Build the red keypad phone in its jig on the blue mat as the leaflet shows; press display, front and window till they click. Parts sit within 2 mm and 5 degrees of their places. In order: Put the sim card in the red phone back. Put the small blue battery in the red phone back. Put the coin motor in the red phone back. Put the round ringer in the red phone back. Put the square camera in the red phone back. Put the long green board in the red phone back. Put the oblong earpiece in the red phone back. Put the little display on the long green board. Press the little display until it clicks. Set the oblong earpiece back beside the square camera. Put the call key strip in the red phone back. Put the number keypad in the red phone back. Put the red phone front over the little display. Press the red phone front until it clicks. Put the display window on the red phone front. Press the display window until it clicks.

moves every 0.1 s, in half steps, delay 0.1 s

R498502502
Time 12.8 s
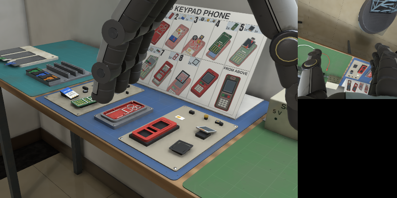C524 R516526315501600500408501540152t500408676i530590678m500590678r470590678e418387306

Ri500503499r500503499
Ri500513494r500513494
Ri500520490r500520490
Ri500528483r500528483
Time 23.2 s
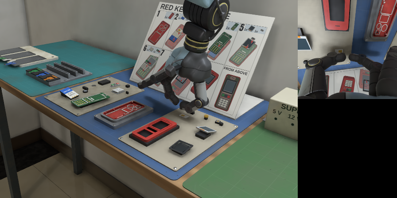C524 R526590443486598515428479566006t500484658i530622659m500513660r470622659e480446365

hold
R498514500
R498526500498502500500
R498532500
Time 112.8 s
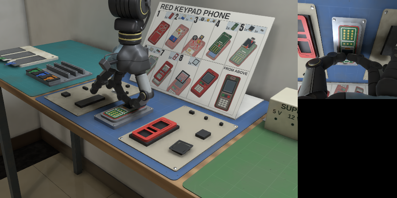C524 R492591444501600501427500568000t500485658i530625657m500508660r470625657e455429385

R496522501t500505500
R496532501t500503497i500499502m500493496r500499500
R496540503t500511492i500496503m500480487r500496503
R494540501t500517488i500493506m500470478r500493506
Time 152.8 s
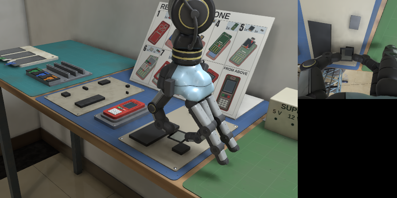C524 R522587399501600500580500440028t500472658i530614666m500523660r470617663e447428392

R430492603498506500500r500499501e449508552
R422502617500506500500e448514556
R422504617500506500500e451514550
R425504612500506500500
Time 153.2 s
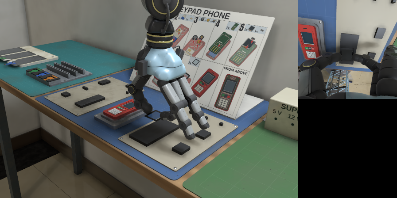C524 R508585420501600500577499436028t500472658i530616664m500523660r470616664e434427402

R429506605500506500500
R438516590
R452524572500504500500
R473518536
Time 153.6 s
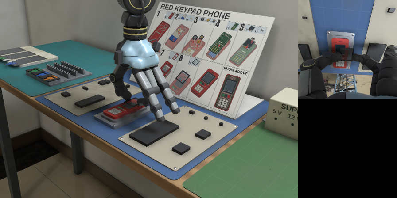C524 R494587440501600499575499434028t500472658i530617664m500523660r470616664e421430412

R490508512
hold
hold
R498506502500498500500
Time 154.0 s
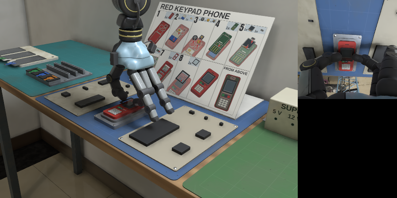C524 R492588443501600500574499433028t500472658i530617664m500523660r470616665e419432415

R498510500
R498512500
R498510500
hold
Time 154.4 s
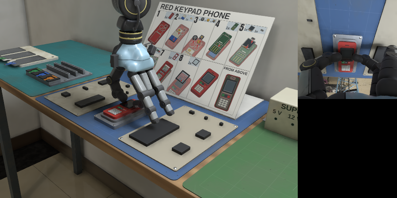C524 R492590443501600500575499433028t500472658i530617664m500523660r470616665e420433415

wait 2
Rt500501500i500501499m500499499
Rt500501500i500501500m500500501
Rt500499500m500501500
Ri500501499
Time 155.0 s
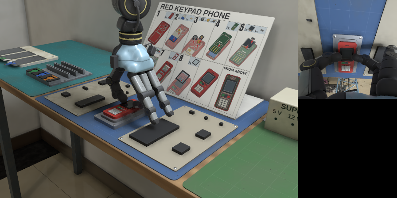C524 R492590443501600500575499433028t500472658i530616665m500523660r470616665e420433415

Rt500498500m500502500
Rt500498500i500499501m500502500
Rt500495500m500504500
Ri500499501
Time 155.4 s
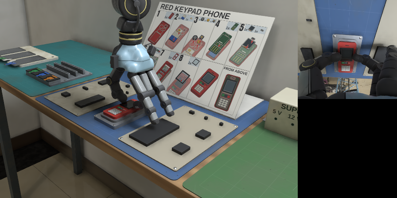C524 R492590443501600500575499433031t500471658i530617664m500525660r470616665e420433415

Rt500498500i500502498m500503500r500502498
Ri500505495r500505496
R498500502t500501500i500506495r500507494
R498494502i500509492r500506495
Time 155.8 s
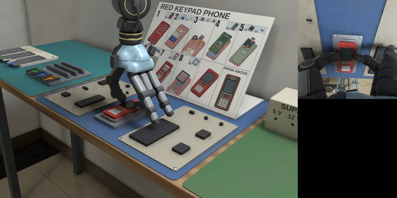C524 R492590443501600500575499433038t500467658i530616665m500528660r470617663e420433415

R498486502r500504496
R498478500i500505496r500503498
R498480500i500505496
R498490502
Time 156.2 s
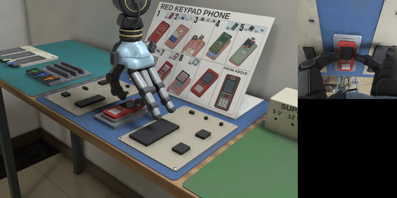C524 R492587443501600500575499433037t500468658i530621660m500529660r470624658e419431414

hold
R498502502
hold
R498502500t500504500m500496500
R499506504t500505500m500495500
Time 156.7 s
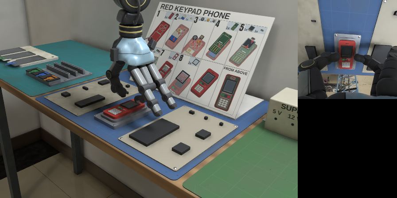C524 R492586443501600500575499433037t500468658i530623658m500529660r470625657e418430414

R499508504t500505500m500495500
R498508502t500504500m500495500
R498508500m500495500
R498508500t500503500m500495500
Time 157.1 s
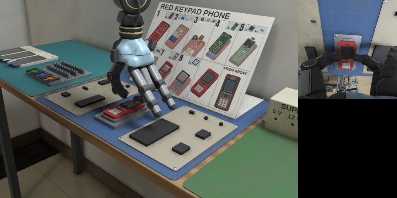C524 R492587444501600500575499433027t500473658i530623658m500523660r470625657e418431414

R498508502t500503500m500495500
R498506502t500504500m500495500
R496506501t500504500m500495500
R496508501t500504500m500495500
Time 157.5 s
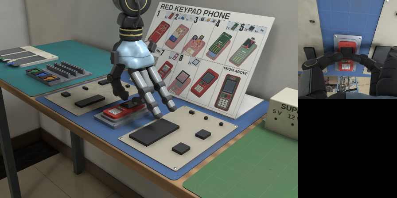C524 R492588444501600500575499433018t500476658i530623658m500517660r470625657e419432415

R498508500t500504500m500495500
R498508502t500505500m500495500
R498508502t500505500m500495500
R498508500t500505500m500495500
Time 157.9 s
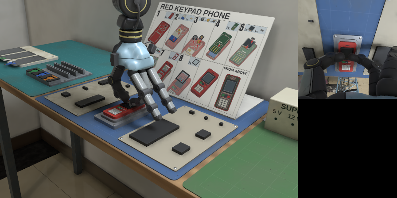C524 R492589444501600500575499433008t500481658i530623658m500511660r470625657e419432415

R498512500t500505499
R498518500t500505500
R500528500t500505500
R500536500
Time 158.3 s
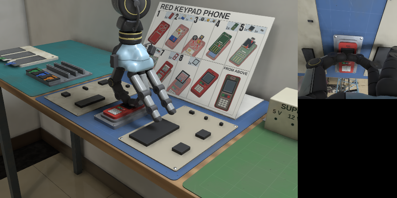C524 R492590444501600500575499433000t500485658i530623658m500507660r470625657e420433416

R500540498
R500540498498502500500t500503501
hold
hold
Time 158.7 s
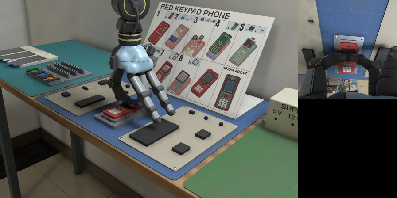C524 R492591444501600501575500433000t500487656i530623658m500509658r470625657e421434416

R500524498
R500502498t500497502m500501502
R495476493t500506497i500499500m500490495r500498502
R485448482t500515491i500496503m500477484r500495504
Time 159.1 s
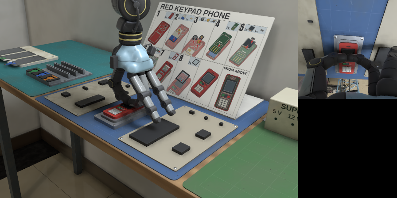C524 R492590444500600500574500433000t500487657i530623658m500508659r470625657e420433415

R481442483t500521486i500493506m500469475r500492507
R484468490t500520486i500493505r500492506
R494496501t500520487i500495504r500492506
Ri500495503m500470477r500492506
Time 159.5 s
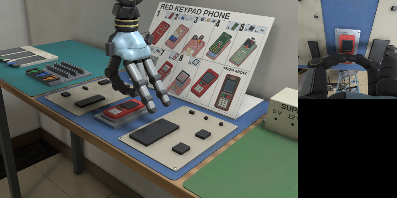C524 R489581441501600500574499433000t500490655i530614666m500506657r470618663e416426411

Ri500494504r500492505
R502502500r500492505
Rt500516489i500492505m500474480r500492505
Rt500512492i500492505m500478485r500492505
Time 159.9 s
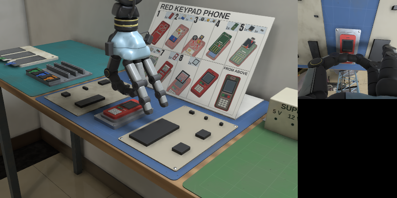C524 R489581441501600500574499433000t500490656i530608670m500506658r470607670e416426412

Rt500509494i500492505m500483489r500492505
R500502502t500505496i500491504m500489493r500491504
Rt500502498i500493503m500495496r500491504
Rt500498500i500495502m500501500r500491504
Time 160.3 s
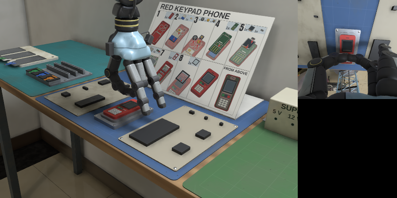C524 R490582441501600500574499433000t500489656i530598676m500506658r470598676e416426412

Rt500496501m500504502r500496502
R498494502t500489507i500507496m500512508r500507497
R500486502t500474516i500520488m500525513r500517491
R498472500t500465517i500527482m500534515r500525485
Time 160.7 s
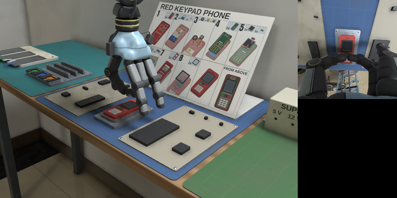C524 R490581441501600500574499433003t500484658i530595677m500511661r470592679e416426411

R496462499t500470512m500532512r500521487
R493450497t500482505i500514489r500514490
R491444495t500493502m500509503r500510492
R489440492m500502501r500505496
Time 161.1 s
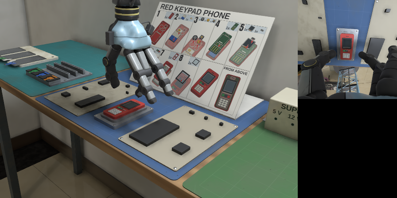C524 R490573441501600500574499433074t500451676i530621660m500548677r470618663e413421408

R484440488t500501499r500505496
R484442486m500499500r500503497
R482446485
R482452485m500499500r500503497
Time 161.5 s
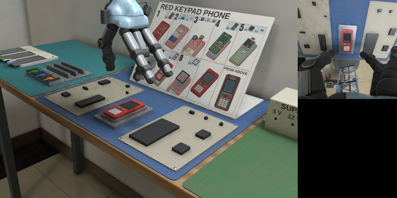C524 R487560438501600500574499433077t500449676i530624657m500550678r470623659e407413402

R484456484t500501500m500498500
R486466488e493484481
R488476490e496490486
R491488495e505496493
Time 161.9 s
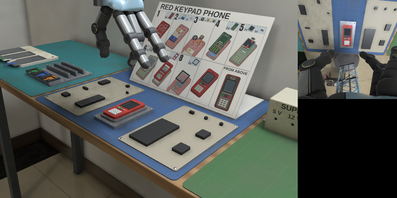C524 R484551435501600500574499433076t500449676i530624657m500549678r470622659e402407396

Re516500496
hold
hold
hold
